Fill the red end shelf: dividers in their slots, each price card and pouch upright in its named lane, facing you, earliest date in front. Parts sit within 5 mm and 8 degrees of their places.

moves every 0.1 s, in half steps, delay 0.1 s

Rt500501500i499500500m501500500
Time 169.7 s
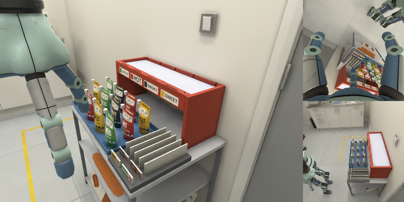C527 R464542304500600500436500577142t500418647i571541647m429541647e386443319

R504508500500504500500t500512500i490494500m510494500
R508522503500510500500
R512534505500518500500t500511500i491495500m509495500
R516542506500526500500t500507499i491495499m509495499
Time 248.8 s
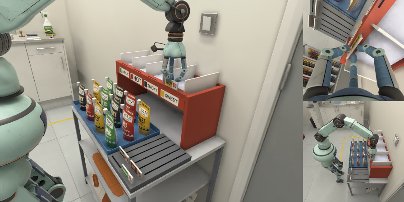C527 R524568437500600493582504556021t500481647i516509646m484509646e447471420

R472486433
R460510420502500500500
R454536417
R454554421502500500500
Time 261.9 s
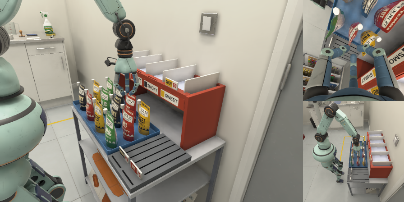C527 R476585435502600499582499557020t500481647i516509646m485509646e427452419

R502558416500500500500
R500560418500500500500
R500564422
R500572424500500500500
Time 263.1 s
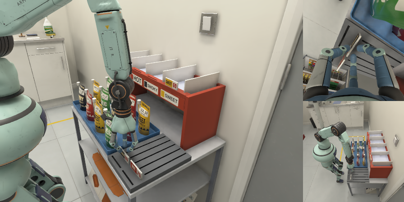C527 R476627398500600497582502557020t500482647i516509646m485509646e456480403

hold
R500512502
R500526502
R500530500498500500500
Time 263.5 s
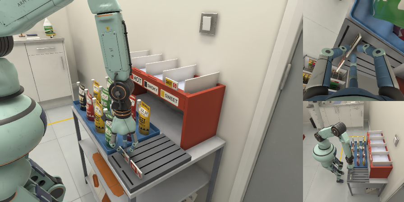C527 R476628398500600497582502557020t500482647i516509646m485509646e457481403

R500526500
R500514500
hold
R500500500
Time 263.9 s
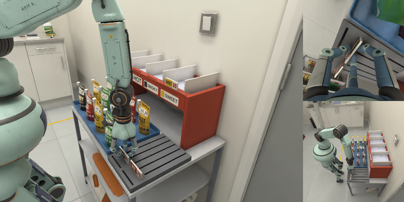C527 R476634398500600496582502557020t500482647i516509646m485509646e459486403

hold
Rt500505500i496498500m504498500
hold
Rt500505500m504498500
Rt500506500i496498500m504498500
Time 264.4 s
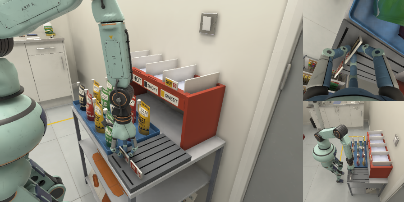C527 R476634398500600496582502557015t500485647i514508646m487508647e459486403

Rt500505500i496498500m504498500
Rt500501500i496498500m504497500
Ri496497500m499500500
Ri495496500
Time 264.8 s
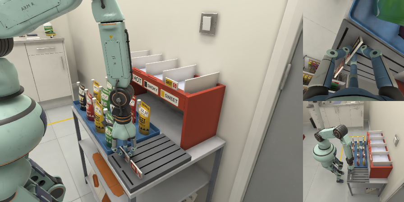C527 R476634398500600496582502557008t500488648i510507647m490507647e459486403

hold
Rt500502499m501499499
Rt500510495i491494493m510494494
Rt500517491i483489486m519489488
